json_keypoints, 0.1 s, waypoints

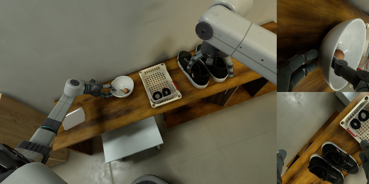R 683 59 298, 0 0 -100, 0 100 0, 126, tips 0 -75 146, 12 74 147, -12 74 147. L 538 537 46, 51 -47 -72, 53 -48 70, 16, tips 0 17 145, 12 -16 146, -12 -16 146. Camera 279 46 782, 36 39 -85, 47 -86 -20
{"right": {"points": [683.4, 59.1, 417.7, 683.3, -14.3, 297.9, 683.2, 131.8, 297.5], "thumb": [0.0, -74.9, 145.6], "index": [11.5, 73.6, 146.7], "middle": [-11.5, 73.6, 146.7]}, "left": {"points": [475.9, 593.7, 132.3, 547.2, 528.6, 58.7, 528.0, 546.0, 33.5], "thumb": [0.0, 16.9, 144.8], "index": [11.5, -16.4, 146.1], "middle": [-11.5, -16.4, 146.1]}}

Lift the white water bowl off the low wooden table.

{"right": {"points": [683.3, 59.3, 417.8, 683.3, -13.9, 297.8, 683.2, 132.2, 297.7]}, "left": {"points": [475.7, 594.2, 132.8, 543.3, 532.6, 54.4, 531.5, 543.3, 38.9], "thumb": [0.0, 9.0, 145.4], "index": [11.5, -10.3, 146.3], "middle": [-11.5, -10.3, 146.3]}}
